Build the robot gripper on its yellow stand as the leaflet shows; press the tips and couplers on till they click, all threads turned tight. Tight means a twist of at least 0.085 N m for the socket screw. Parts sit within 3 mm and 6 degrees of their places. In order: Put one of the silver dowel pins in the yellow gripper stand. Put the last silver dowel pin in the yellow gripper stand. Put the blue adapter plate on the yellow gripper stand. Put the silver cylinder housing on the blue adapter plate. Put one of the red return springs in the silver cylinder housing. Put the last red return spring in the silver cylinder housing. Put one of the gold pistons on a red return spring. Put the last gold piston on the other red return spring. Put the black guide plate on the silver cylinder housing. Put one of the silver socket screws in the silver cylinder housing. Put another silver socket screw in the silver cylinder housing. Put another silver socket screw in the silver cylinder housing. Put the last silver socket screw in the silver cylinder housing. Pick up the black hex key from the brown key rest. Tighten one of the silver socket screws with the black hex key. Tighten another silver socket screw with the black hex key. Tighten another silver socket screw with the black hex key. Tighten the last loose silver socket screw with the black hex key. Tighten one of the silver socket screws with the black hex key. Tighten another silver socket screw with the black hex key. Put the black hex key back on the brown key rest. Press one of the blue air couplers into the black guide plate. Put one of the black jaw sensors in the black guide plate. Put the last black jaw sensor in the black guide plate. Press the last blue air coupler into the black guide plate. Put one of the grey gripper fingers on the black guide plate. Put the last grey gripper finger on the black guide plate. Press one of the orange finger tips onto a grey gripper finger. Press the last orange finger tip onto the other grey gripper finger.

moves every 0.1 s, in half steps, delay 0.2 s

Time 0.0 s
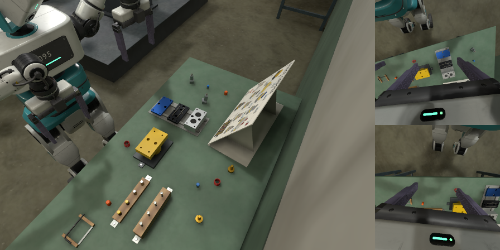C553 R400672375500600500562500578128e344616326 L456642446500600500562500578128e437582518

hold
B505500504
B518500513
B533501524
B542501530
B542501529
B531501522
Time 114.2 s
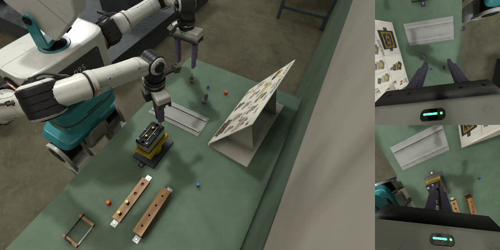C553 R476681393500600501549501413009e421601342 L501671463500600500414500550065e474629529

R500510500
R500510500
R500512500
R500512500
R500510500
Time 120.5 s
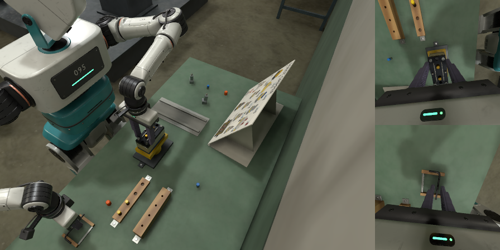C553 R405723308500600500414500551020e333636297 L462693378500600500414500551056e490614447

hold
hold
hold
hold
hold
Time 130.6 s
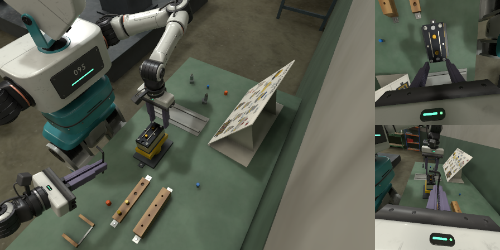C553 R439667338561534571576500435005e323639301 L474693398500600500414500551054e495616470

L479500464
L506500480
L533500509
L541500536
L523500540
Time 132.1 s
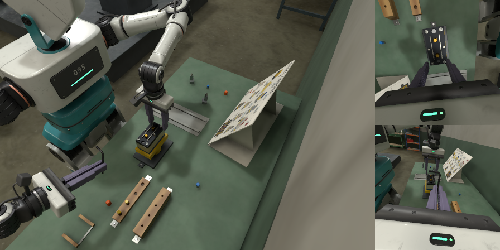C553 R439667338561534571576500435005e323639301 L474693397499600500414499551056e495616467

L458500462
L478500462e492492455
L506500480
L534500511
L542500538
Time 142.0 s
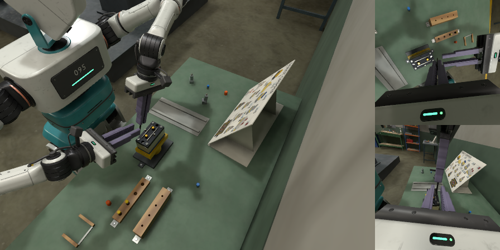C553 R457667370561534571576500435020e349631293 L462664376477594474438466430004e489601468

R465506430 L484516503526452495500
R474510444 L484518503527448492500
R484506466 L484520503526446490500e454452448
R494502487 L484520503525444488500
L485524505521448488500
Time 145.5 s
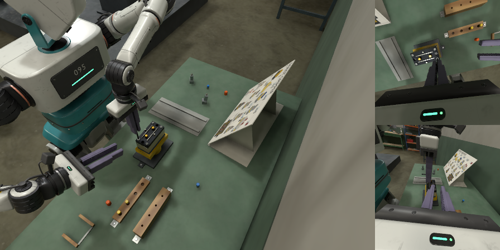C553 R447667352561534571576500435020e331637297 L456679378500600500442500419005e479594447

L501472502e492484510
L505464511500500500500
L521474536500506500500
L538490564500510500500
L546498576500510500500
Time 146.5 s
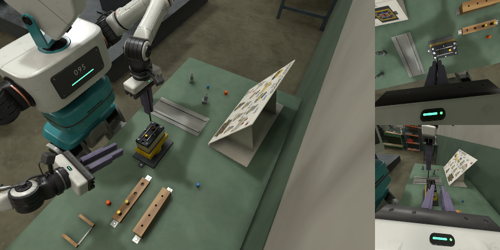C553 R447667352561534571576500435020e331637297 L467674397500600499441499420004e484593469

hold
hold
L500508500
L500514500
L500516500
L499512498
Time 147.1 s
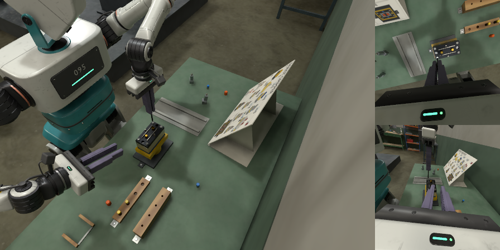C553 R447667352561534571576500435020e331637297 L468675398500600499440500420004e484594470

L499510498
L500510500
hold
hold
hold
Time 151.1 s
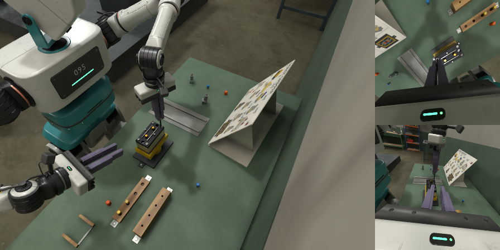C553 R447667352561534571576500435020e331637297 L476678392501600499418500443004e487599467

hold
L500500500
L500490500
L500482500
L498480501
L500486500
hold
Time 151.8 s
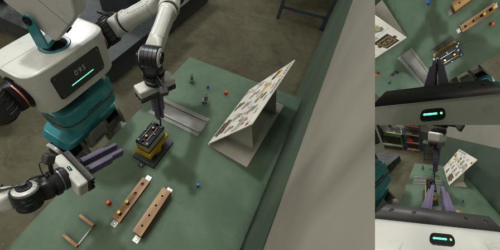C553 R447667352561534571576500435020e331637297 L476676392501600499418500443004e487598467

hold
hold
L500508500
L500516500500498500500
L500518500
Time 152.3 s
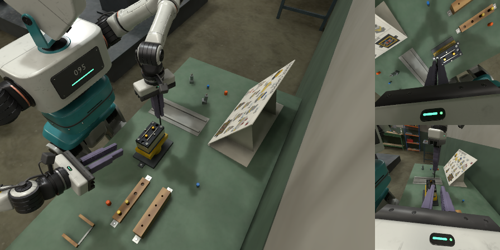C553 R447667352561534571576500435020e331637297 L476674392501600499418500443004e487598467

L500514500
L498512501
L498510501
hold
hold
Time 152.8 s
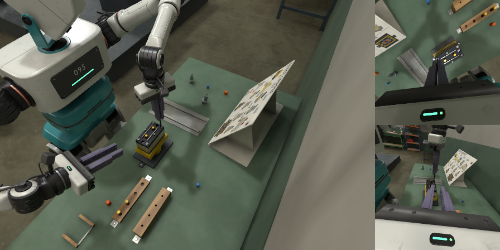C553 R447667352561534571576500435020e331637297 L476678392501600499418500442004e487599467

L501498502
L501490502
L500482500
L498480501
L500486500
hold
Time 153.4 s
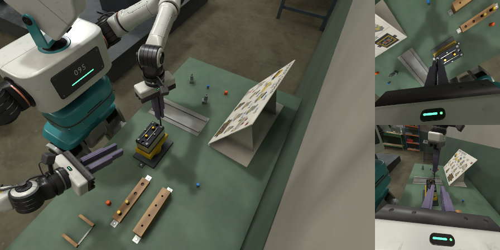C553 R447667352561534571576500435020e331637297 L476676393501600499418500442004e487599467

hold
hold
L500508500500488500500
L500516500500480500500
L499518498500482500500
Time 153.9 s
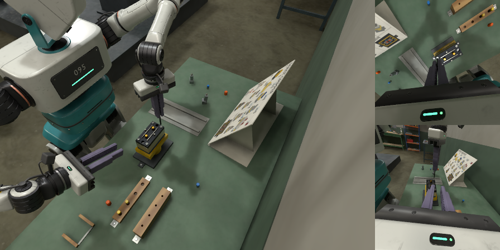C553 R447667352561534571576500435020e331637297 L476674393501600499418500442004e487598467

L499514498500490500500
L500512500500496500500
L500510500500498500500
hold
hold
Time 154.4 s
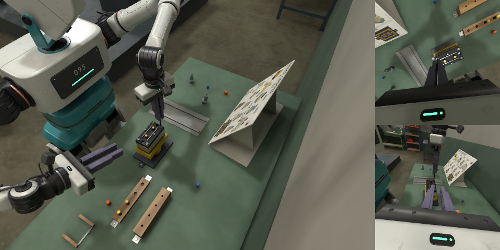C553 R447667352561534571576500435020e331637297 L476678392501600499426500433004e487599467

L501500502
L501490502e495490503
L500482500
L499478498
hold
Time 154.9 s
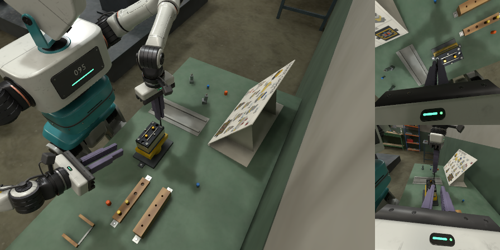C553 R447667352561534571576500435020e331637297 L476677393501600499427500432004e487598467

L500496500
hold
hold
L500504500500514500500
L500508500500526500500
L501512502500530500500
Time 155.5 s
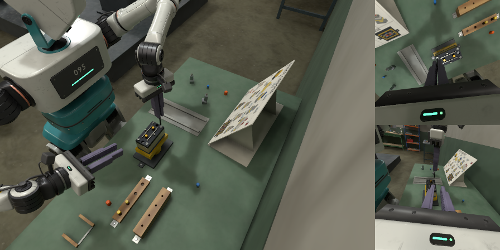C553 R447667352561534571576500435020e331637297 L476674393501600499427500432004e486597467

L501512502500528500500
L500510500500520500500
L499510498500512500500
L499508498
L500508500
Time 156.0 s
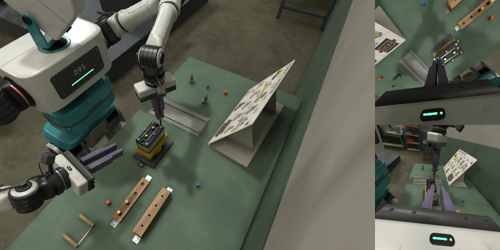C553 R447667352561534571576500435020e331637297 L476677393500600499413500451004e488600467

hold
hold
L500504500500522500500
L500504500500542500500
L500504500498550501500
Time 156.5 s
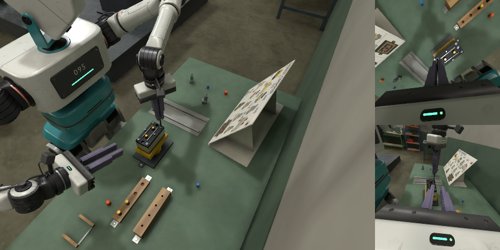C553 R447667352561534571576500435020e331637297 L476678393501600499412500453004e488600467

L500504500498550501500
L500504500500552500500
L500504500500552500500e504508498
L500504500501552502500
L500504500501548502500
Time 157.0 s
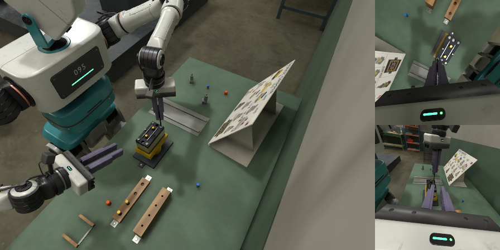C553 R447667352561534571576500435020e331637297 L476678393500600499400500494005e490604467

L498504501500532500500
hold
L497504499
hold
L497504499499500503500
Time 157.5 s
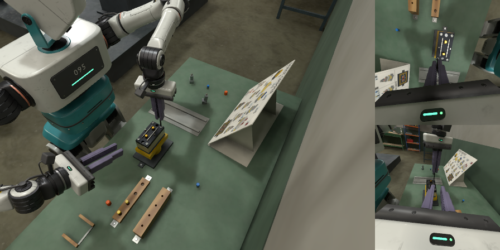C553 R447667352561534571576500435020e331637297 L476678393501600499403501525006e491605467

L497504499499488503500
L498502501499476503500
L498496501501480502500
L498488501
L497472497500494500500
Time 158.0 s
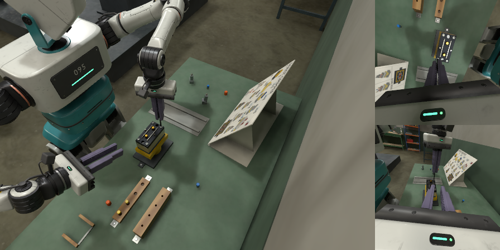C553 R447667352561534571576500435020e331637297 L476678393500600498401500514005e491605467

L493456490500488500500
L481460473500468500500
L474492459502448499500e477474455
L473502451500438500500e474474448
L470500450500436500500
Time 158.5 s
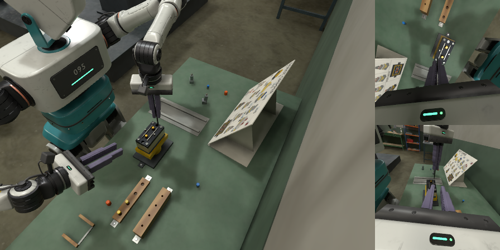C553 R447667352561534571576500435020e331637297 L473672389500600499400500494004e489601465

L470500450500436500500
L472502449497438499500
L477510460497450499500
L483516473500464500500
L491510484498480501500
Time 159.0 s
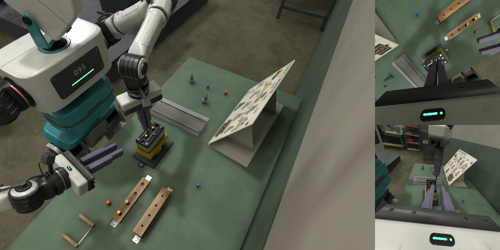C553 R447667351561534571576500435020e331637297 L466673375501600499420500440004e481596450

hold
hold
L501508502
L500514500
L500516500
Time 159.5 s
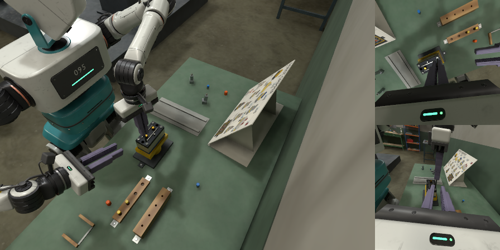C553 R447667352561534571576500435020e331637297 L464675372501600498428499431004e479595446

L500512500
L500510500
L500508500
hold
L500502500500500500500
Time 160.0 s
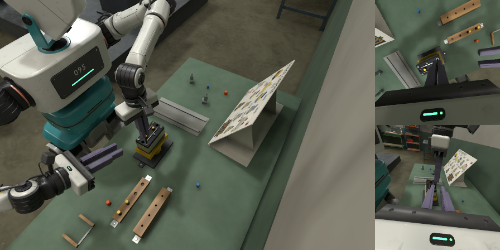C553 R447667352561534571576500435020e331637297 L464678372501600499428500431004e480597445

L500500500
hold
L500500500500504500500
L500500500500522500500
L500500500500544500500
L500500500500552500500
L500500500500554500500
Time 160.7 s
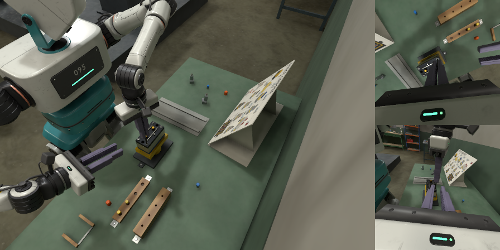C553 R447667352561534571576500435020e331637297 L464678372501600498420500440004e480597445

L500500500500556500500e507510501
L500500500500552500500
L500500500500532500500
hold
hold
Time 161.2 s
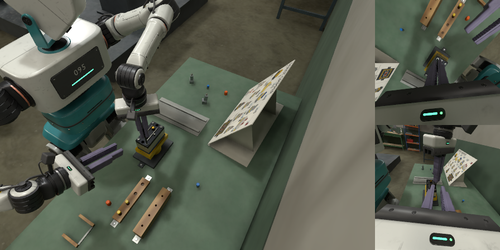C553 R447667352561534571576500435020e331637297 L464678372501600498402501483005e483601446

L500500500498486501500
L500498500498474501500
L500494500500480500500
L500486500500490500500
L498472501497486503500
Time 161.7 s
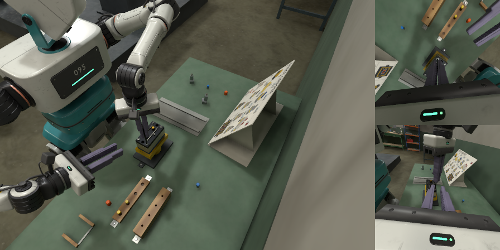C553 R447667352561534571576500435020e331637297 L464678372501600498404500473004e483600446

L499462503494474507500
L499462507492456510500
R502500504 L497470508490444516500
R508498516 L495476509491438519500
R516496534 L498480510492436521500e503486545
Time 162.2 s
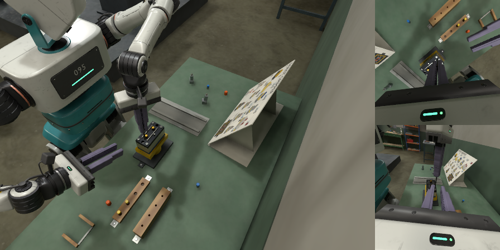C553 R447667352561534571576500435020e331637297 L464670373496600492415492449004e482597451

R525494554 L498484510492436521500
R530494565 L495484509493436523500
R527494558e543478489 L496484511497438526500
R519494542 L497482508497444526500
R510496522 L498490505499466516500
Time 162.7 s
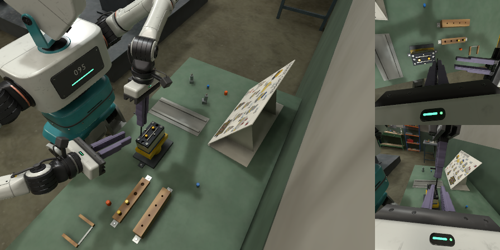C553 R453666364561534572576500435020e339635295 L463665376484596478462474411004e484594463

R503500507 L498496501501488506500
R500500500 L499500498
hold
R501500502
R509504509
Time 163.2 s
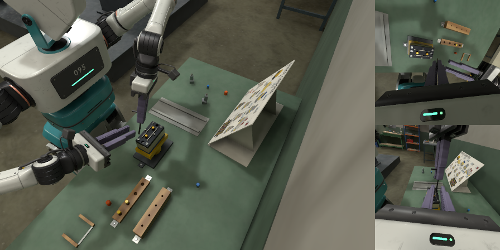C553 R455665368561534571576500435020e344632294 L463663377479594474485471406004e484594469

R516510519
R521512526
R522512529
R521512526
R517510518
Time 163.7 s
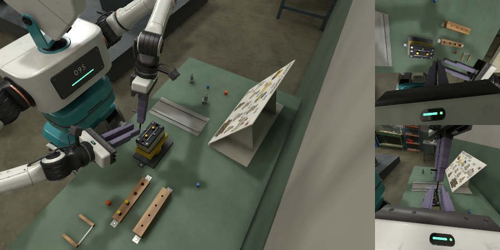C553 R459667373561534572576500435020e349631293 L463663377480594474485471406004e484594469

R510506511
hold
R500500500
R499500498500502500480
hold
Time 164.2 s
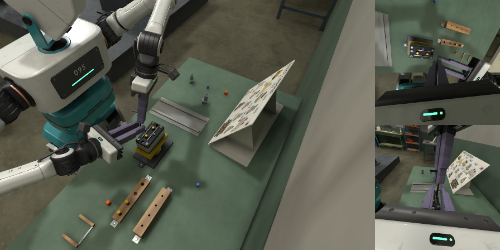C553 R462669377561534571576500435020e356631293 L463663377480594474485471406004e484594469

R500500500
hold
hold
hold
hold
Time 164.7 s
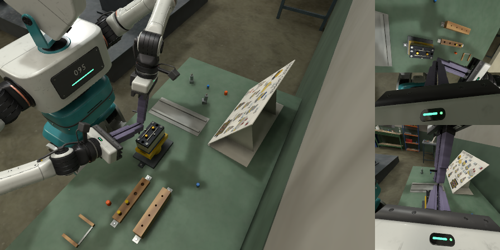C553 R462669376562534571575500434005e356630293 L463663377479594474485471406004e484594469

hold
L500500500500500500515
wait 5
L502488504
L507466510
L519458527499502498500
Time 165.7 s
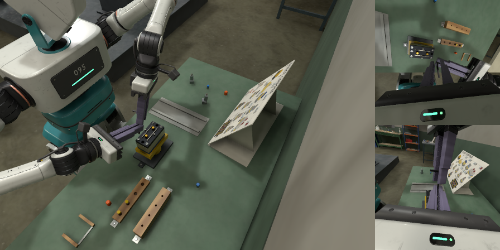C553 R462669376562534571575500434005e356630293 L463663377479594474485471406019e484594469

L535474552501504497500
R494496492 L549500572505506496503
R481488473500500500500 L554528583506506493500e507518567
R464490459503502512500 L552544584506508493500e506524570
R454504448511510533500 L552548584506508493500
